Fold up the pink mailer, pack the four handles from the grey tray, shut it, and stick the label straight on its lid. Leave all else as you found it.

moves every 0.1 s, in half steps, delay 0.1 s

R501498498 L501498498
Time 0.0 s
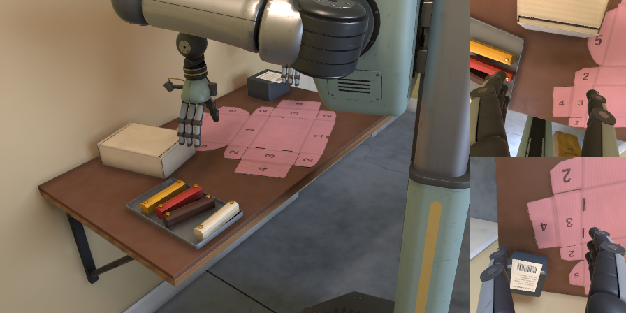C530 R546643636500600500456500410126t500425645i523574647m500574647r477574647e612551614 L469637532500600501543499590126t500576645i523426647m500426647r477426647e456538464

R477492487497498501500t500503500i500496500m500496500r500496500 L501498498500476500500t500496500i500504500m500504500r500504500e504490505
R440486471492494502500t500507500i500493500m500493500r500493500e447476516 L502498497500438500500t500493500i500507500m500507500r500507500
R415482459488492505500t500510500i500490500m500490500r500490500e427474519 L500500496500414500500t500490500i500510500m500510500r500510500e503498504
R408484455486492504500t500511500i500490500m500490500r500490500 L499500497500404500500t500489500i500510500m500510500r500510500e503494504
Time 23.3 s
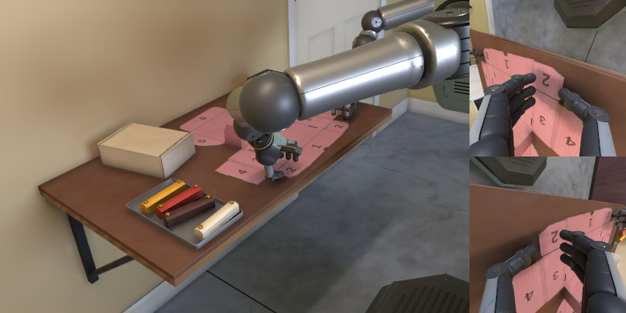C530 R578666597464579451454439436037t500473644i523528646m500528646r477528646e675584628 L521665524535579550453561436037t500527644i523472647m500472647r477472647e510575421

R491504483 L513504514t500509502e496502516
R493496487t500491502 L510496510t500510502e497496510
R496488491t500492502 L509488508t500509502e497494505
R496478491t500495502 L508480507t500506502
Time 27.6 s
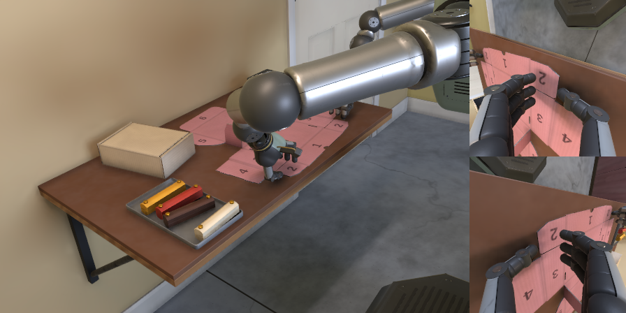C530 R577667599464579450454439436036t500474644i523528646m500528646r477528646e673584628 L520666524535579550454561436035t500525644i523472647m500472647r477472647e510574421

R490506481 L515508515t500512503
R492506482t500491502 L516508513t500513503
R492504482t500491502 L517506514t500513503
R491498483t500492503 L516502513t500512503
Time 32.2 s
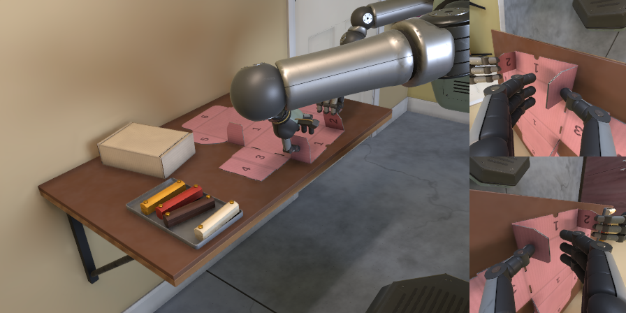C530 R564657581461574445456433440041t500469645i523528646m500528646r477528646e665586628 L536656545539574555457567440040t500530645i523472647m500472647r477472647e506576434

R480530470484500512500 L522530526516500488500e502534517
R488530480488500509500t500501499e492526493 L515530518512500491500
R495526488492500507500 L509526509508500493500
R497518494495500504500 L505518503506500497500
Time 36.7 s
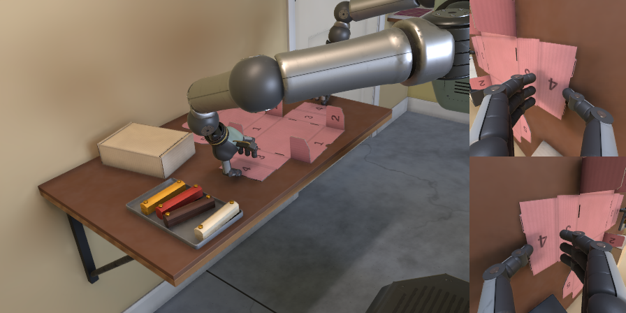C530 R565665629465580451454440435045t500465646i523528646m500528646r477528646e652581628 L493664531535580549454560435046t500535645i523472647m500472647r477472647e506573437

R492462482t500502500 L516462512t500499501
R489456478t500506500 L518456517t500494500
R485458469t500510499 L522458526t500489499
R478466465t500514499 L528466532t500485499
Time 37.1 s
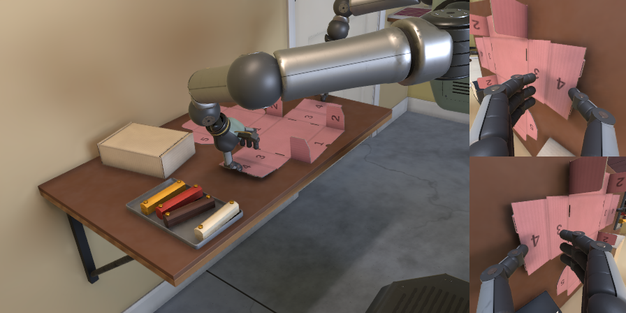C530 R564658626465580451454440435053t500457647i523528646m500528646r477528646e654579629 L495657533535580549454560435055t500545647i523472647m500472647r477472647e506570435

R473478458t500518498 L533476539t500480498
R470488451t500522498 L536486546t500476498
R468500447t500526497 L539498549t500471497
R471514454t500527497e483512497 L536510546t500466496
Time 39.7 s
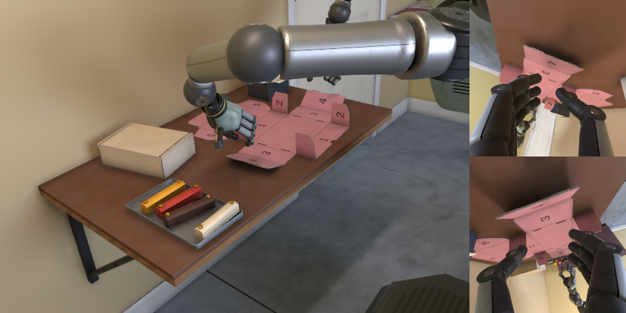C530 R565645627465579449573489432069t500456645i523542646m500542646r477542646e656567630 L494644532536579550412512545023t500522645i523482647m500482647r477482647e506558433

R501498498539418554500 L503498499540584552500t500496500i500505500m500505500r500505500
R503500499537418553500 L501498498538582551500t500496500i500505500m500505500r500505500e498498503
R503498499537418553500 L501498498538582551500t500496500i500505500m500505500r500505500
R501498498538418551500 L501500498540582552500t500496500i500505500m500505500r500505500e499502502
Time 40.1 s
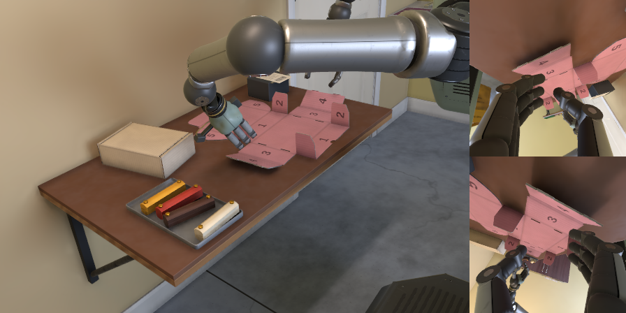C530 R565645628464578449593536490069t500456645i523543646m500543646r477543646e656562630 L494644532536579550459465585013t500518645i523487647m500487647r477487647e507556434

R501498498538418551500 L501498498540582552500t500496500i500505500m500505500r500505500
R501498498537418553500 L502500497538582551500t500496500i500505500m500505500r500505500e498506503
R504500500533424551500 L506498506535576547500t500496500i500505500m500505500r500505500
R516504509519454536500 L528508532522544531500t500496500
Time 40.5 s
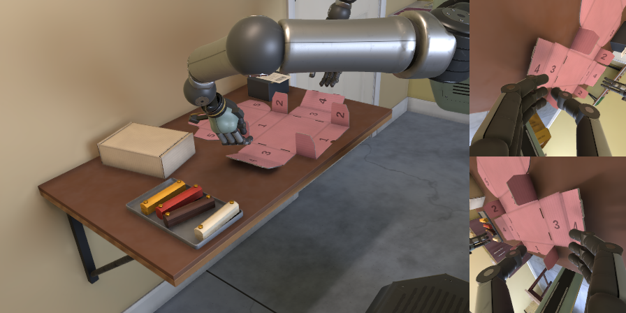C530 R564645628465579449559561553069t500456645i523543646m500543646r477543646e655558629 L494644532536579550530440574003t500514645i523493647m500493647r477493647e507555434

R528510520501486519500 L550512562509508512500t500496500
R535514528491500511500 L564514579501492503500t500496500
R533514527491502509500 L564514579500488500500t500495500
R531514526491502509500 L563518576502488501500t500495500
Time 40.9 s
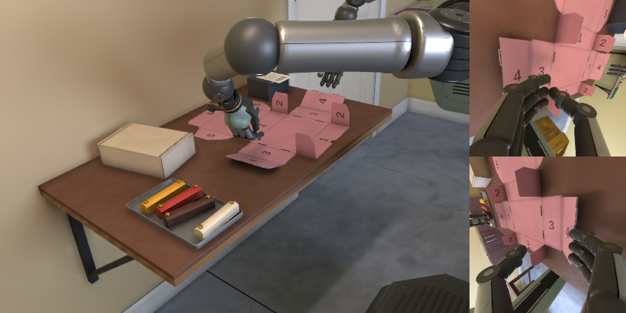C530 R569647631461575446543567561069t500456645i523543646m500543646r477543646e659559630 L503647543533579552542439567000t500511645i523495647m500495647r477495647e505557440

R528512523491502509500 L562520574502486501500t500494497i500504498m500505498r500504498
R523510515492502507500 L562522574503484499500t500497498i500502499m500504498r500502499
R518506512495502504500 L562528574503484499500
R512504507498502503500 L562534569503482499500t500498499e502530565
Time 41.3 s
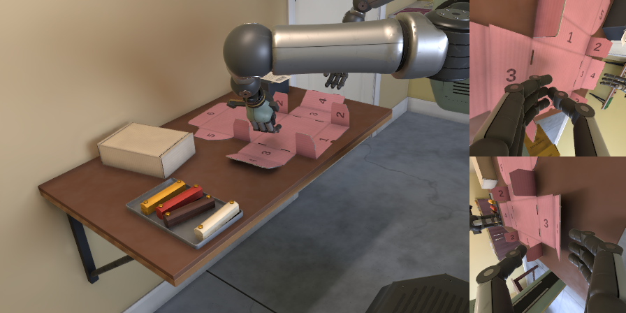C530 R575650637455568442539573555069t500456645i523543646m500543646r477543646e663563630 L517652562527578556534438571000t500508645i523498646m500494647r477498646e504562451

R505500503 L564536570503480499500
R503502499497500501500 L557538562503482499500
R500506496496500503500 L549536552504486500500
R498510495495500504500 L536534538504490500500
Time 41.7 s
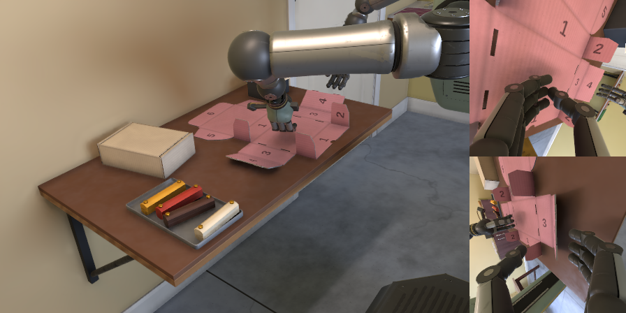C530 R576651638454566441538575554069t500456645i523543646m500543646r477543646e664564630 L529659576521578560525437573000t500508645i523498646m500494647r477498646e506570465

R498512495493500505500 L527534526503492499500
R497516494492500507500 L516536516
R497518494492500507500 L509532509
R498516495493500505500 L505524503
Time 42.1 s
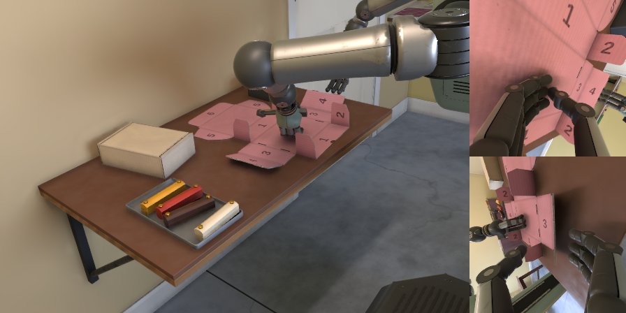C530 R576655637451561437535579550069t500456645i523543646m500543646r477543646e663568630 L535668584518576562520435573000t500509645i523498646m500495647r477498646e508577472

R500510496495500504500 L504524497m500501499
L504524497t500497498
Lm500499500
Lm500498501
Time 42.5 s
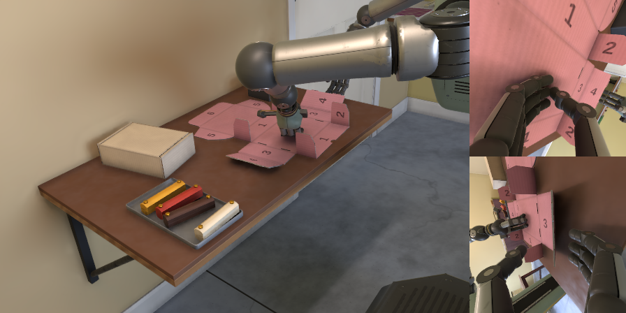C530 R576656637450558436533582547069t500456645i523543646m500543646r477543646e662572630 L535668584517576562521435573000t500511645i523500645m500498646r477499645e508578474

R498500499 Lt500497498m500497501
L504522497
hold
Lm500496501
R499500502 Lt500497499
Lm500495501
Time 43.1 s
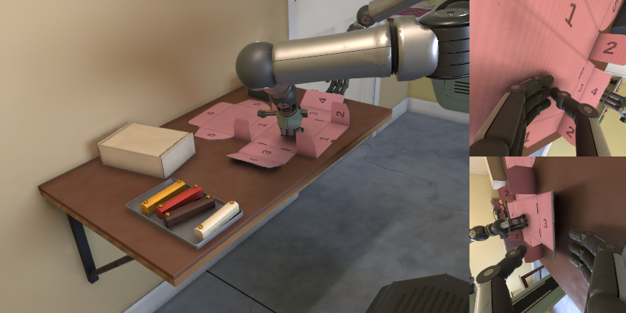C530 R576657637450558436533582547069t500456645i523543646m500543646r477543646e662572630 L535668584517577562521436574000t500512645i523500645m500499645r477500645e508578474

R498500499498500499500
hold
Lt500498498
R500502496494500506500t500497500i500503500m500503500r500503500 Lm500494501
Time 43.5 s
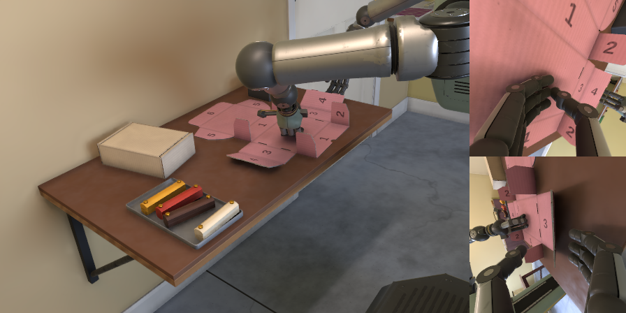C530 R575657637450557435533582547069t500456645i523543646m500543646r477543646e661572630 L535668584517577562521436574000t500512645i523500645m500499645r477500645e508578474

R500510488483500514500t500493500i500507500m500507500r500507500
R500516479475500516500t500490500i500510500m500510500r500510500 Lt500498499
R498512476474500518500t500488500i500512500m500512500r500512500 Lm500493502
R490506469481500514500t500490500i500510500m500510500r500510500
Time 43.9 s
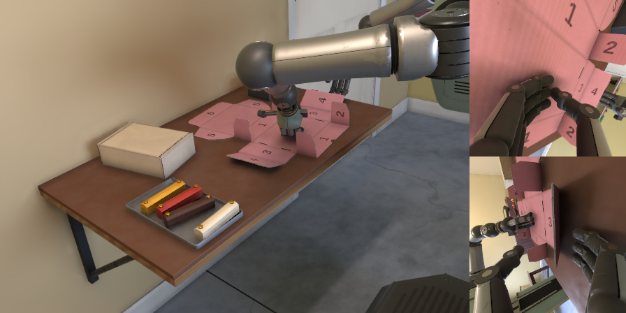C530 R575659634445544428525590535083t500449645i523550646m500550647r477550647e661579629 L535668585517577562521436574000t500513644i523500645m500499644r477500645e508578474

R482500458488500509500t500493500
R476500448i500504500m500505500r500506500 Lt500498499
R475498442i500504500
R476494445m500504500r500505500
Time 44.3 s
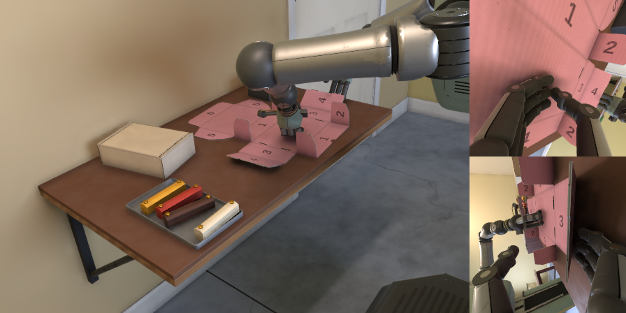C530 R571658625443535426520594529097t500442645i523557647m500556647r477556647e663584628 L535668585517576562521436574000t500513644i523500645m500499644r477500645e508578474

R478490449m500504499r500505499 Lt500498499m500492502
R479486456
R478484462i500499500 Lt500499499m500492503
R478480469499500502500m500499500r500499500
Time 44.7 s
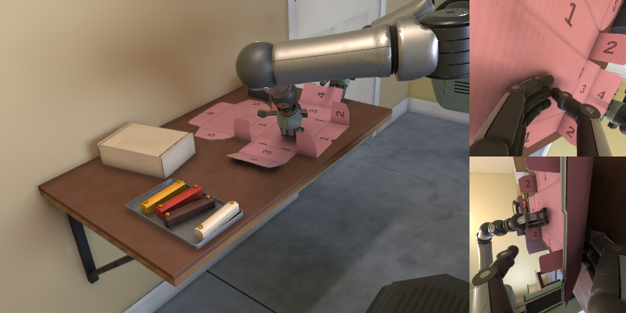C530 R567656615443535425520594529103t500441645i523561646m500562646r477562646e666584628 L535668585517576562521436574000t500514644i523500645m500500643r477500645e508578474

R481478473i500496500m500497500r500498500
R481474473i500495500m500496501r500497500
R482474474i500495501m500496501r500496501
R482476474i500495501m500496501
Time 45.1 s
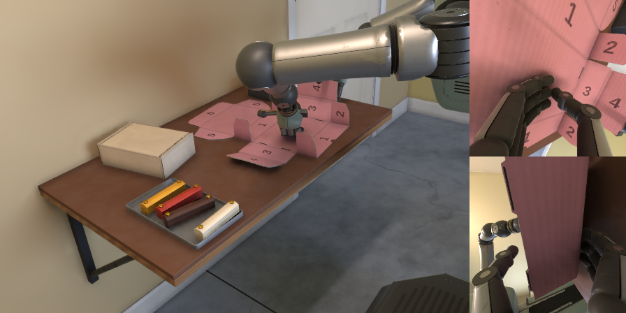C530 R563652610443535426520594529102t500441645i523560646m500561646r477561646e667583628 L535668585517576562521436574000t500514643i523501644m500500644r477500645e508578474

R481476473m500496501r500496501
R482478474i500496501m500496501 Lm500491503
R487482479i500496501m500496501r500495501
R492490486m500496501
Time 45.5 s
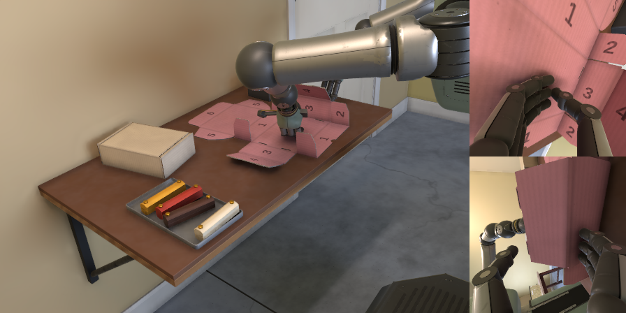C530 R560648605443535425520594529101t500440645i523558646m500559646r477560646e667582629 L535668585517576562521436574000t500514643i523501644m500500643r477500645e508578474

Rr500496500
Rm500497500r500496500
hold
hold
R517508523t500503500i500497500m500497500r500496500 L503518495t500501500i500495502m500489504r500495502
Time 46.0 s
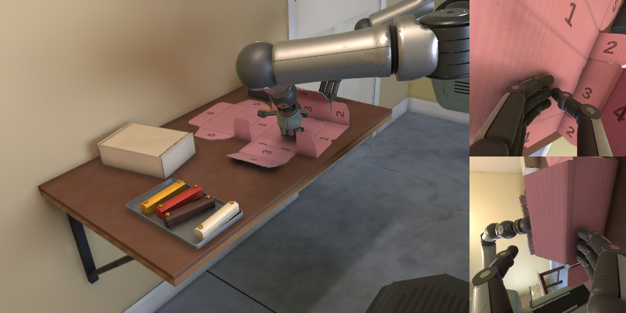C530 R559647604443535425520594529098t500440645i523556647m500557647r477557646e667582629 L535668585517576562521436574000t500514643i523501644m500500643r477500645e508578474

R535514547500502500500t500506500i500494499m500495500r500493500 L501514494t500508501i500487502m500480504r500487502
R550510553506504497500t500510500i500492499m500492500r500491500 L501502494t500517501i500477502m500471504r500482502
R558498544514504492500t500511500i500490500m500490500r500489500 L500488491t500517501i500480502m500475503r500477502
R563482531523504488500t500509500i500489500m500489500r500488500 L493470487496502503500t500512501i500482502m500478503r500479502
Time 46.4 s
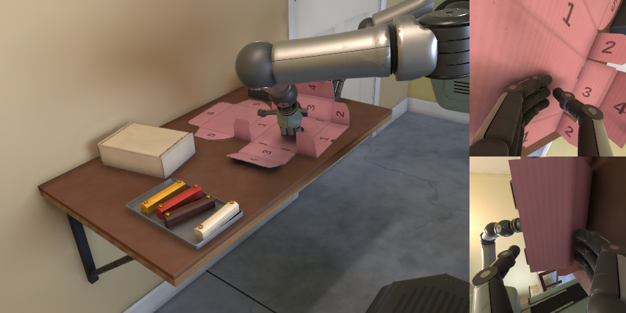C530 R565649612442536427521593530089t500445645i523551646m500552647r477551646e670581629 L535667585517576562521435573009t500520644i523495645m500494644r477494645e508577474

R565474518529506484500t500507500i500488500m500488500r500488500 L483452486494504503500t500505500i500481501m500479502r500482500e496456503
R560472504533508482500t500506500i500488500m500488500r500488500 L463440484487508507500t500501500i500490500m500488501r500491500
R552478490535508483500t500507500i500488500m500488500r500488500 L445442479479512513500t500499500i500496500m500497500r500498500
R535482474534506485500t500508500i500488500m500488500r500488500 L433446476474514518500t500498500i500501500m500503500r500502500
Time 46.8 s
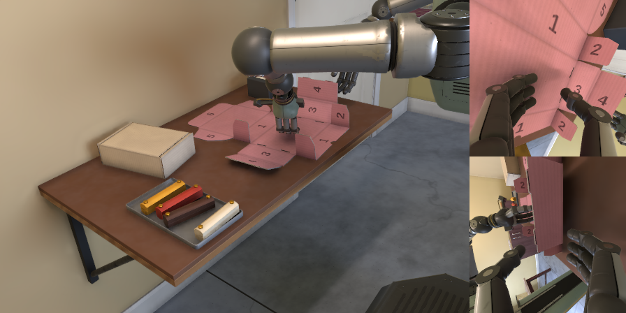C530 R579645617444556439532583546067t500454645i523538646m500539647r477538646e685571628 L531659583517580557525441576044t500531645i523473647m500469647r477472646e508568474

R525486464534506485500t500509500i500495500m500495500r500495500 L426450477470514517500i500502500m500505500
R517488457534508485500t500510500i500495500m500495500r500495500 L426456481470514517500t500498500r500502500
R512490454536508486500t500511500i500497500m500496500r500497500 L428466485470516517500
R507492456536506486500t500502500i500498500m500498500r500498500 L429478492469516519500
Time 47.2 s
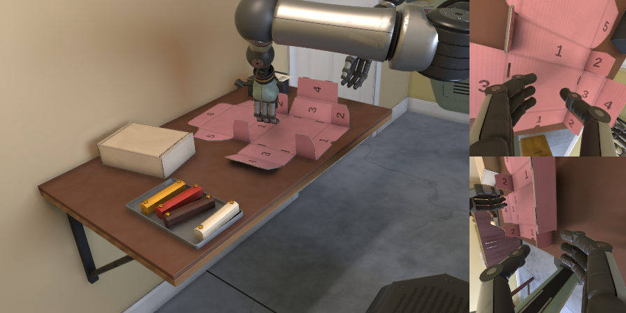C530 R585642611449575459544564563049t500462645i523529647m500529647r477528646e694567625 L516649578511592537540462583039t500529645i523474646m500472647r477474647e511554481

R501498457536506486500t500511498i500493499m500492499r500493499 L431488500469514519500t500499500m500501500
R488504459535504487500t500503500i500499500m500499500r500499500e446480518 L432498508471514518500t500499500m500502500
R479510461536504488500t500505500e417476522 L435504510473516519500
R472514464536504488500t500509498i500497499m500497499r500497499 L455504507481512514500t500499500
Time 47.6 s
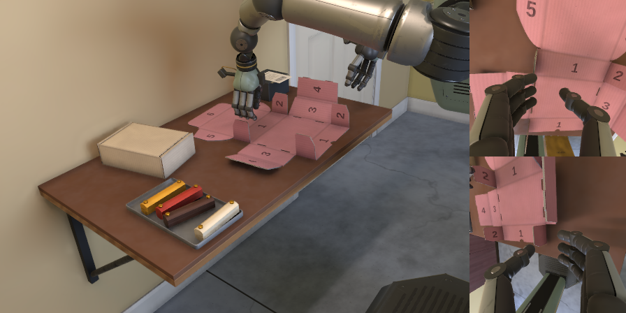C530 R585642603456588483552541575035t500471645i523524646m500524646r477523646e689564626 L501646577501599515553487584037t500528645i523474646m500474647r477475647e521548498

R468518464535504490500t500502500i500501500m500501500r500502500 L476500502488506509500e536530550
R466518463538504489500 L489500499e519524527
R468518464535502490500
R474512472527502492500
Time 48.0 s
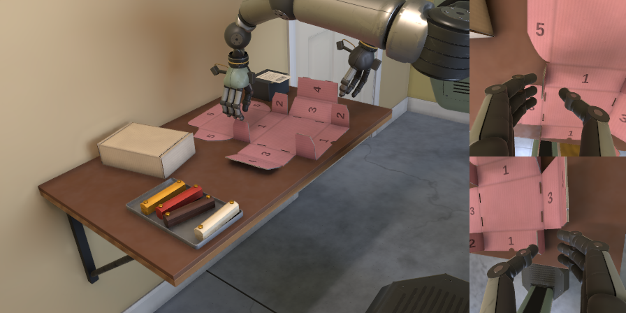C530 R580646597462592506556518581031t500475644i523524646m500524646r477523646e662559630 L494646579495600504558500581035t500528645i523474646m500475647r477475647e529552509

R484508480519502495500
hold
R499500497503500499500
hold
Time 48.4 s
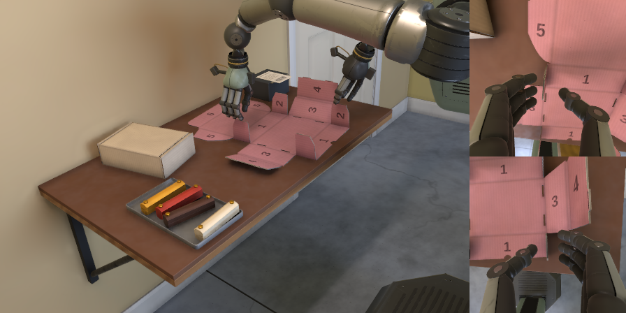C530 R575648592467592523558500582034t500474645i523525646m500525646r477526646e643556627 L493647579495600504558500581035t500528645i523474646m500475647r477475647e529552510

R501500498
hold
hold
R502498497 L501500494
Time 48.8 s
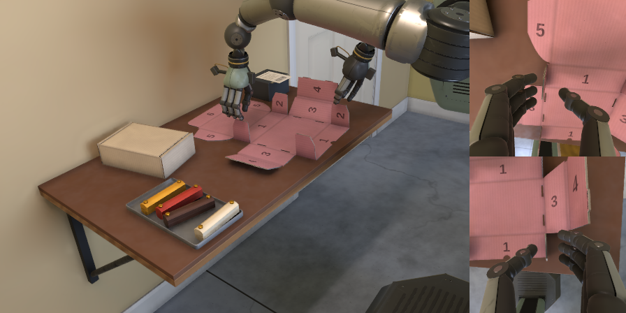C530 R575649592467592523558500582034t500474645i523525646m500525646r477526646e643556627 L493647579494600504558500581035t500528645i523474646m500475647r477475647e529552510

L502500492
hold
R500498496 L500498496
hold
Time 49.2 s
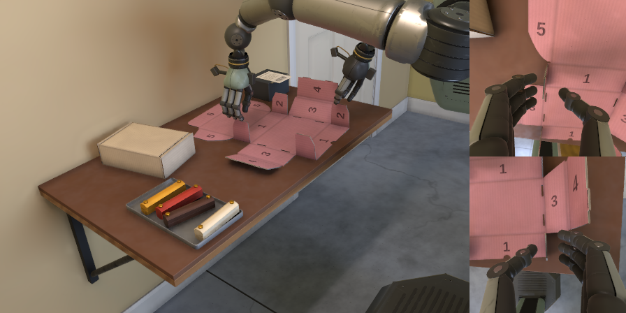C530 R575649592467592523558500582034t500474645i523525646m500525646r477526646e643556627 L494647578494600504558500581035t500528645i523474646m500475647r477475647e529552509

hold
R501512494505502507500t500503500i500498500m500497500r500498500 L498510495497500496500t500497500i500503500m500504500r500503500
R501524489509502512500t500505500i500496500m500495500r500496500 L499520493495500493500t500496500i500505500m500506500r500505500
R501528489510502515500 L501526494495500493500t500496500e518550529
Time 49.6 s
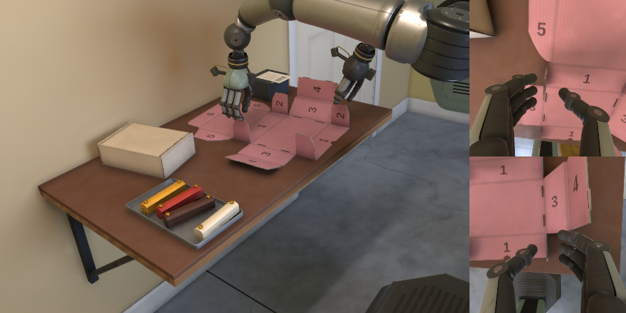C530 R575650592465590525558500581033t500474645i523525646m500525647r477525646e642557627 L493648578495600503558500581034t500527645i523474646m500475647r477475647e529553510

R502526492510500515500t500504500i500496500m500496500r500496500 L499528493496500495500t500496500i500505500r500504500
R502528492511500513500t500501500i500501500m500499500r500501500 L501534494497500496500i500501500r500501500
R502528492509500512500t500506499i500498500m500497500r500498500 L502534497t500490497i500505499m500506498r500505499
R501522494506500510500t500501500i500499500m500499500r500500501 L503530495t500498500i500501500m500501500r500501500
